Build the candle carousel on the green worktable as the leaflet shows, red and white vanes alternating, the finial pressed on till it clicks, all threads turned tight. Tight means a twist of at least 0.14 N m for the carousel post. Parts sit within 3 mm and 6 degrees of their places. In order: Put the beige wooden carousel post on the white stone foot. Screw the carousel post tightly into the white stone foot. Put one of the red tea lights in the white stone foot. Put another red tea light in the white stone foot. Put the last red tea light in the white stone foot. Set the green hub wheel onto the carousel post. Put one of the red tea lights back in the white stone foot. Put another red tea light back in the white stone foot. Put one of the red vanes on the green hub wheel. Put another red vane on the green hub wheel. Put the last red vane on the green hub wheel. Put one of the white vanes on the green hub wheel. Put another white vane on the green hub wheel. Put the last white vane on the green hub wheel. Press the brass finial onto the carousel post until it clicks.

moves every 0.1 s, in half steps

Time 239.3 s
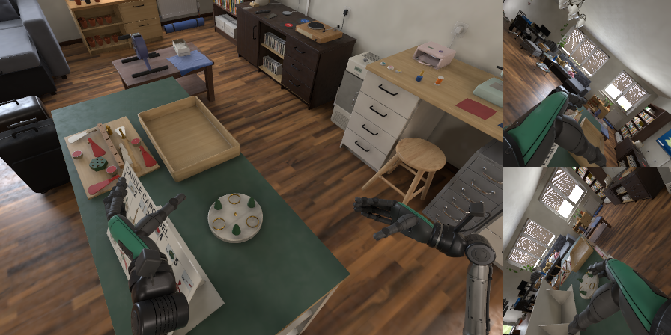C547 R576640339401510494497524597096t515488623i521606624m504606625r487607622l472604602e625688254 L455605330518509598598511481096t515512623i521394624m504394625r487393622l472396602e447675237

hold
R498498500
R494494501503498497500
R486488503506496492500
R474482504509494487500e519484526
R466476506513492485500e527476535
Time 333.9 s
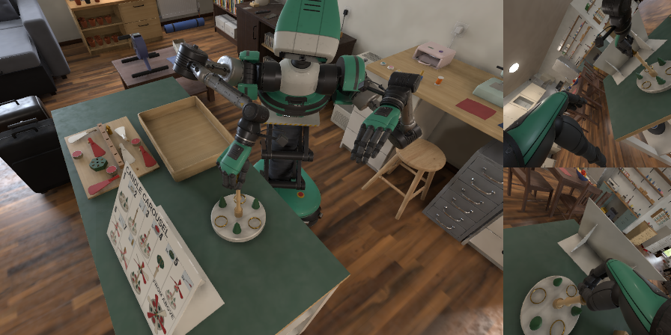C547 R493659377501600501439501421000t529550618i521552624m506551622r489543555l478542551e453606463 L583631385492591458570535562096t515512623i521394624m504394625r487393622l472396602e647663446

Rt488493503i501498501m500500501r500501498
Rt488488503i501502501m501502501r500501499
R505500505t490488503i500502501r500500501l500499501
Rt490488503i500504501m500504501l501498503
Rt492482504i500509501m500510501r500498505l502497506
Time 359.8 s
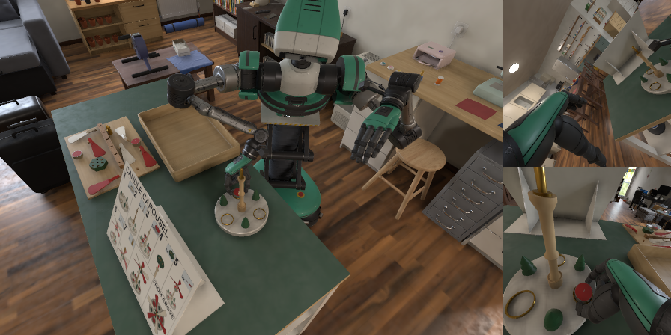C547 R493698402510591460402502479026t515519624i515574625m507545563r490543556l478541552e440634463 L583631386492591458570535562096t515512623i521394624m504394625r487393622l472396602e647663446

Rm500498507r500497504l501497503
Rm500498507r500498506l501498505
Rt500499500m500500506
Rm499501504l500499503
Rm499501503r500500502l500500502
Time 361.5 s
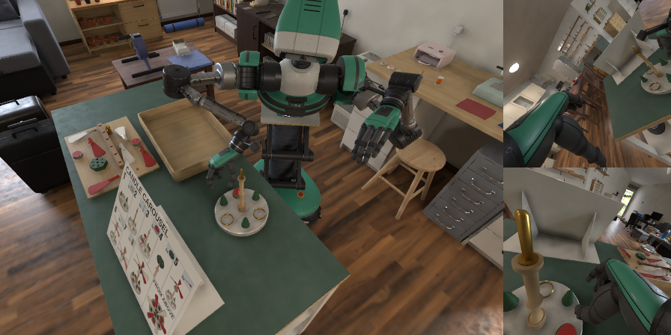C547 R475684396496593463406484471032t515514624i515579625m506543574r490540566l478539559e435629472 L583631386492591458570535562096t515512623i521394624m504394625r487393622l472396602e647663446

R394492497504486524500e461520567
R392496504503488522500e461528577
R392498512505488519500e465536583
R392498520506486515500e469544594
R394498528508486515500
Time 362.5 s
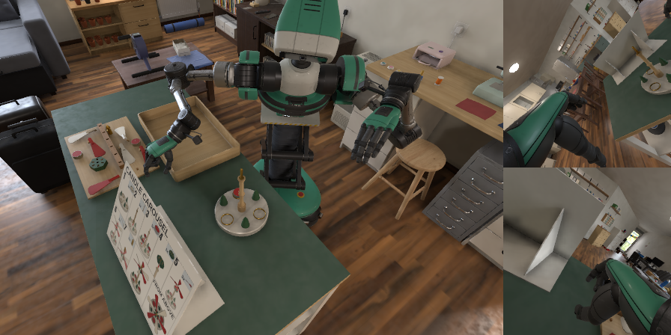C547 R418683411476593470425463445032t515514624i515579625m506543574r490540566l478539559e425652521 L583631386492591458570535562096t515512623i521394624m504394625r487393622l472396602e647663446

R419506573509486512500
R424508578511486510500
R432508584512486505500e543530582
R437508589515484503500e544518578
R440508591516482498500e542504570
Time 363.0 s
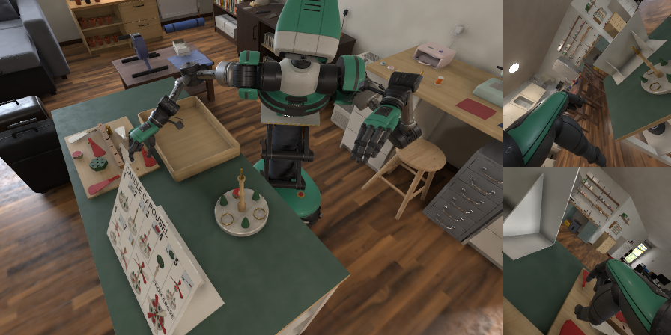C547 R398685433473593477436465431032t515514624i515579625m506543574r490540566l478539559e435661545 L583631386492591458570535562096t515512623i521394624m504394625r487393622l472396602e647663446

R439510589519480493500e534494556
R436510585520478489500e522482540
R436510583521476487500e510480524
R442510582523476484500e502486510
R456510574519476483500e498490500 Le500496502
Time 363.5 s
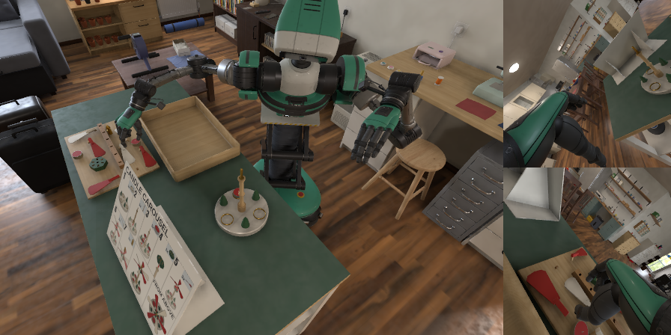C547 R381688457487599490450485415032t515514624i515579625m506543574r490540566l478539559e441658554 L583631386492591458570535562096t515512623i521394624m504394625r487393622l472396602e647662446

R470516565517478484500e498494499 Le500500498
R484520553513482487500
R495518538510488489500
R502516524507492494500
R503514512503496497500
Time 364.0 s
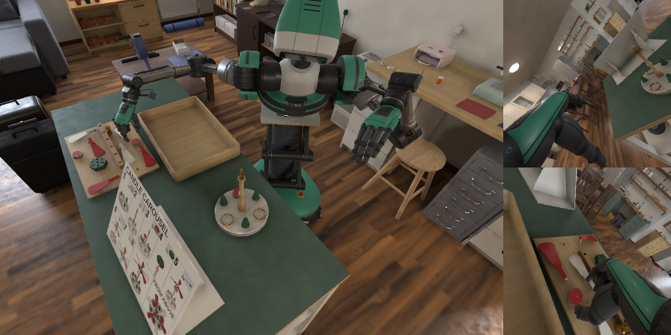C547 R378692471498600499462499408032t515514624i515579625m506543574r490540566l478539559e441657555 L583631386492591458570535562096t515512623i521394624m504394625r487393622l472396602e647663446

R501510506
hold
hold
hold
R500506498
R498514499
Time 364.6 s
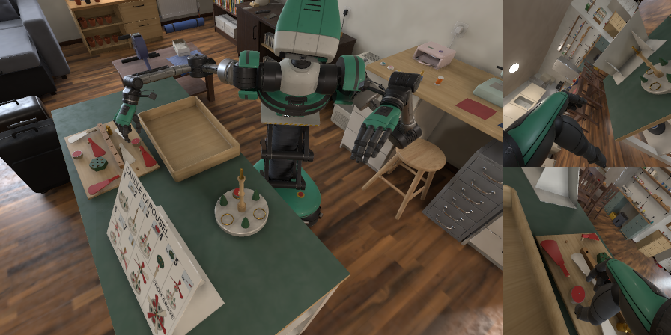C547 R378694471499600500462500407032t515514624i515579625m506543574r490540566l478539559e441657555 L583631386492591458570535562096t515512623i521394624m504394625r487393622l472396602e648663446

R498522499
R498528499
R498524500
R500516500
hold
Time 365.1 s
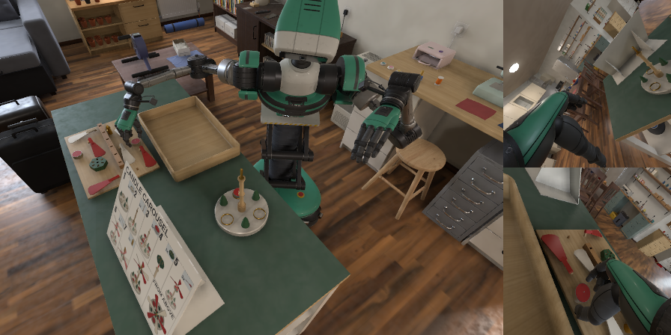C547 R377700471499600500462499407032t515514624i515579625m506543574r490540566l478539559e441658555 L583631386492591458570535562096t515512623i521394624m504394625r487393622l472396602e648663446

hold
Rt500503500i500498500
Rt500505500i500495500
Rt500505500
Rt500504500i500496500
Rt500503500i500496500
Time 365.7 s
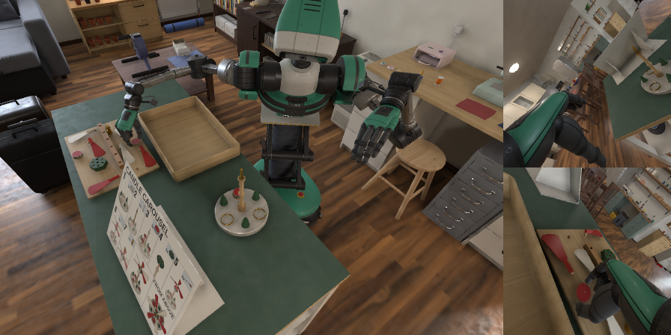C547 R377700471499600500462499407025t515519624i515575625m506543574r490540566l478539559e441658555 L583631386492591458570535562096t515512623i521394624m504394625r487393622l472396602e648663446

Rt500503500i500496500
Rt500503500i500496500
Rt500504500i500496500
Rt500502500i500498500
Rt501506499i501494499m500500498r500500498l501501499
Rt501510498i501489498m500500497r500500497l501501497
Rm500500497r500500497
Rt501511498i501489498m500500497r500500497l501500498
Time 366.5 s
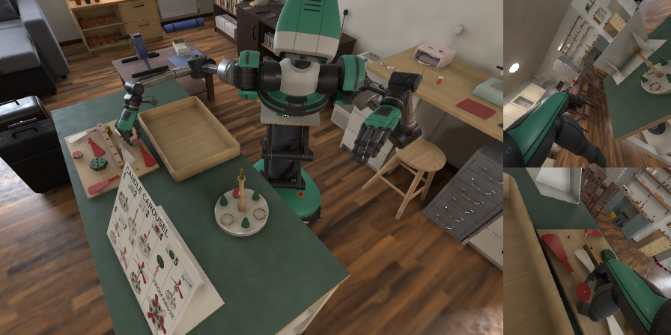C547 R377700471499600500462499407020t515522624i515570625m506543571r490540563l479540557e441658555 L583631386492591458570535562096t515512623i521394624m504394625r487393622l472396602e648663446

Rm500500497r500500497l500500498
Rm500500497r500500497l500500498
Rm500500497r500500497l500500498
hold
Rm500500497r500501498l500501498
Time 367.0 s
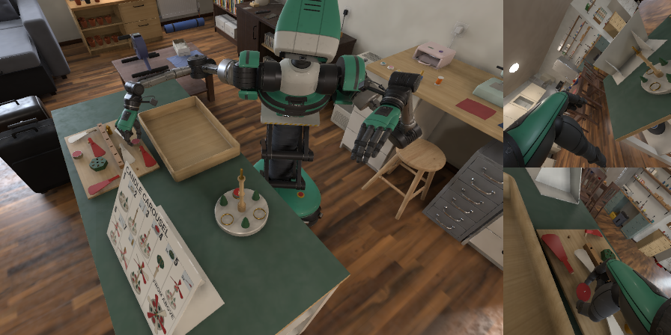C547 R377700471499600500462499407019t515522624i515570625m506543566r490540559l479540554e441658555 L583631386492591458570535562096t515512623i521394624m504394625r487393622l472396602e648663446

hold
hold
R500490500500498500500m500501498r500501498l500501499
R501480498
R507466486499496502500e497500497
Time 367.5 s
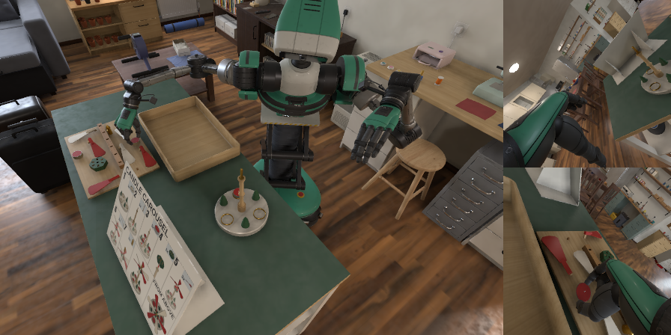C547 R378698470499600500463499407020t515522624i515570625m506544563r490542556l478542552e441658555 L583631386492591458570535562096t515512623i521394624m504394625r487393622l472396602e648663446

R516456473498494507500r499502499l500500499e494502491
R529448458497490511500e494496493
R543448446495486512500
R557454439491482514500
R570464434490482517500
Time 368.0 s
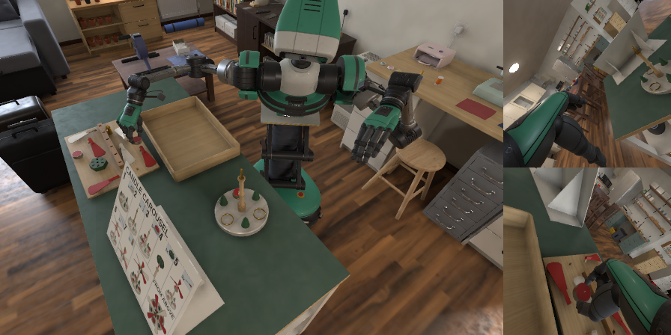C547 R388685456487599493476491403020t515522624i515570625m506544563r490543556l478541551e440657553 L583631386492591458570535562096t515512623i521394624m504394625r487393622l472396602e647663446

R580472433489482515500e497504495
R584478432489480515500e494508493
R584484430489480513500e488502486
R583488428490480509500e482496478
R579492425491478506500e474490467
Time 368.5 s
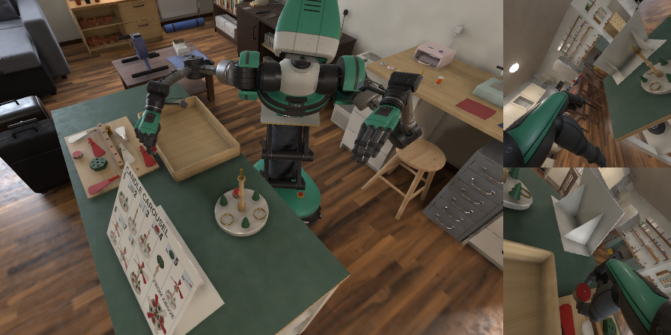C547 R411680436478596481495480402020t515522624i515570625m506544563r490543556l478541551e437657550 L583631386492591458570535562096t515512623i521394624m504394625r487393622l472396602e647663446

R576496422493478504500e468488454
R576496422494478501500e464484447
R580496423496478499500e467482440
R583498428498480499500e470482435 Le500500500
R587500434500480498500e474480434
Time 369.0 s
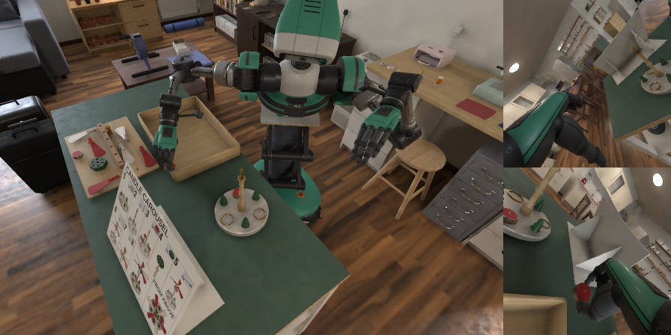C547 R433680415482595474515477404020t515522624i515570625m506544563r490543556l478541551e428652535 L583631386492591458570535562096t515512623i521394624m504394625r487393622l472396602e647663445

R587500436501480496500e476478428
R590502437503480495500
R589504435507478494500
R587504434511478493500
R584504430515480494500
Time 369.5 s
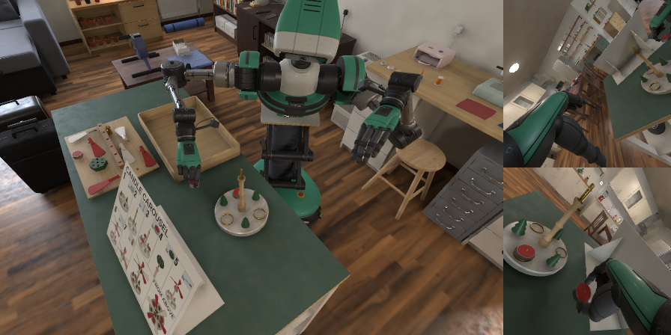C547 R457681397492597479533483407020t515522624i515570625m506544563r490543556l478541551e423644511 L583631386492591458570535562096t515512623i521394624m504394625r487393622l472396602e647663446

R583506426517480494500
R581514425517480494500
R577522426517480496500e532468385
R568528434516482496500e538474400
R557532445512484497500
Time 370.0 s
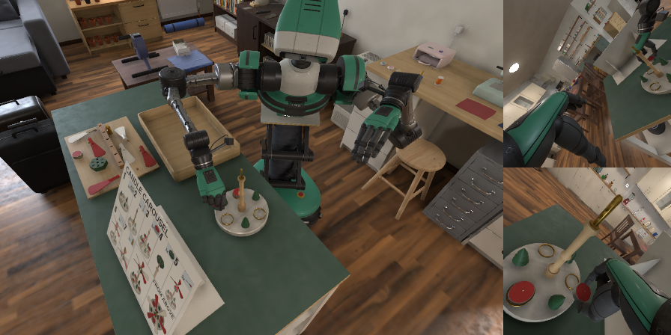C547 R478687378499600495549496413020t515522624i515570625m506544563r490543556l478541551e430636480 L583631385492591458570535562096t515512623i521394624m504394625r487393622l472396602e647662446

R542536459510488498500
R528534473506494499500
R513524487502498500500
R503514495500498500500
R500506500
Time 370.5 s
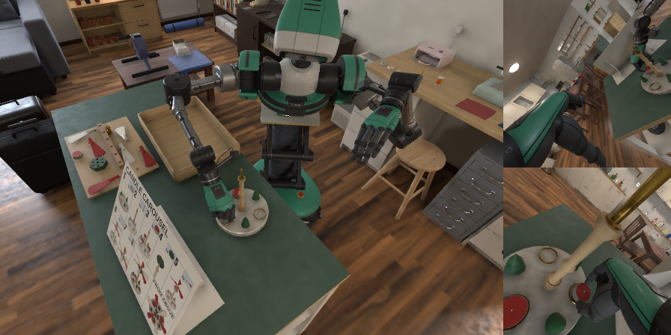C547 R483694373500600500553500415020t515522624i515570625m506544563r490543556l478541551e436637469 L583631386492591458570535562096t515512623i521394624m504394625r487393622l472396602e648663446

hold
R500500500
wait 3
R500500500
R500502500501500498500
R502504500
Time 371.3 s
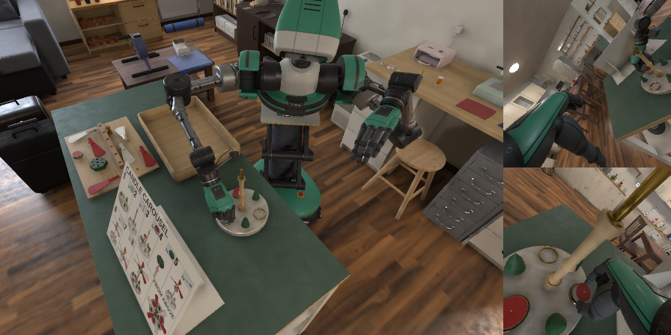C547 R483694373501600500553499415020t515522624i515570625m506544563r490543556l478541551e436637469 L583631386492591458570535562096t515512623i521394624m504394625r487393622l472396602e648663446

R502506500
R500508500
R498510500
R498508500
R500506500
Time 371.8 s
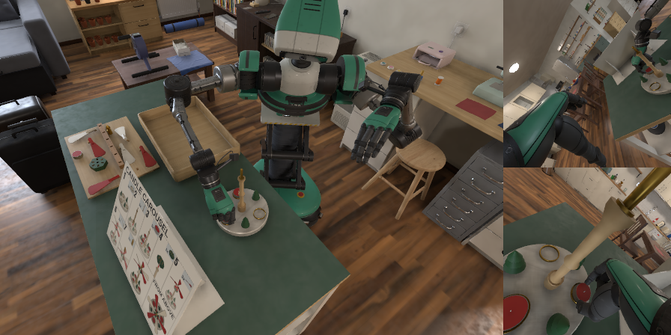C547 R483697373501600500553499415020t515522624i515570625m506544563r490543556l478541551e436638468 L583631386492591458570535562096t515512623i521394624m504394625r487393622l472396602e648663446

R500504500
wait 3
R500502500
hold
R500502502
hold
hold
Rt500508498i501492498
Rt500503500i500497500
Rt500499500i500501500
R500502500t500499500i500501500
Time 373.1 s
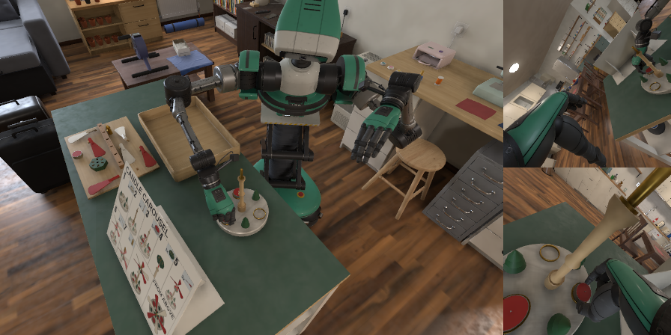C547 R483697373501600500553499415021t515522624i515571626m506544563r490543556l478541551e436638468 L583631386492591458570535562096t515512623i521394624m504394625r487393622l472396602e648663446

Rt500498500i500502500
Rt500498500i500502500
Rt500495500i500505500m500500502r500499501l500499501
Ri500505500m500499506r500499502
Rm500498507r500498506l500499504
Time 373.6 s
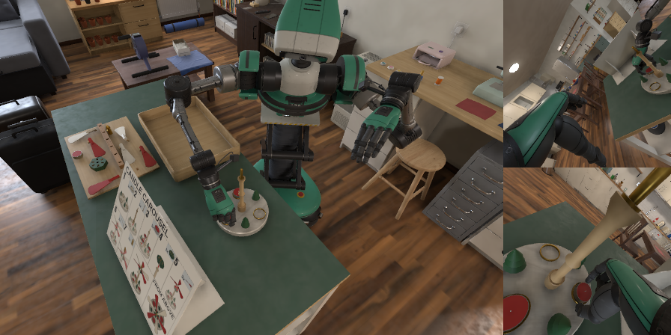C547 R483698373501600500553499415029t515517624i515577625m506544565r490542557l478541551e436638468 L583631386492591458570535562096t515512623i521394624m504394625r487393622l472396602e648662446

Rm500499507r500499504l501499503
Rm500500505r500499507l501499506
hold
Rm500501502r500499503l501500504
Rr500500502
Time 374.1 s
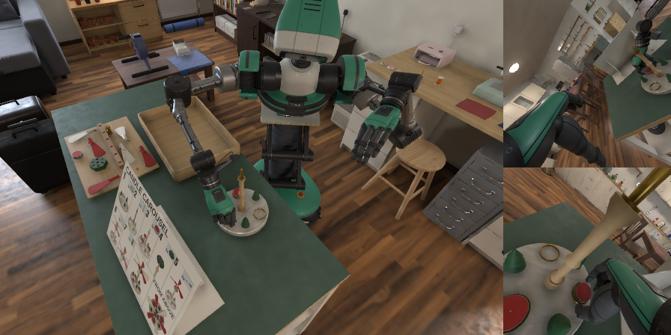C547 R483697373501600500553499415030t515516624i515578625m506544574r490540565l479539559e436638468 L583631386492591458570535562096t515512623i521394624m504394625r487393622l472396602e648663446

hold
R500498500t500499500i500501500
R499490502
R493482506498502500500
R480476511494506501500
R465470519491508504500
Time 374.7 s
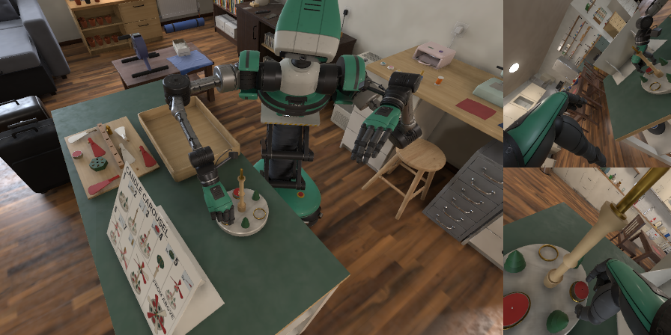C547 R481694374501600498552498414031t515515624i515579625m506544574r490541566l479539560e434638471 L583631386492591458570535562096t515512623i521394624m504394625r487393622l472396602e648663446

R444468530485514506500
R427472538479518507500
R412480546475520508500
R405488550475520508500
R401492551473522509500
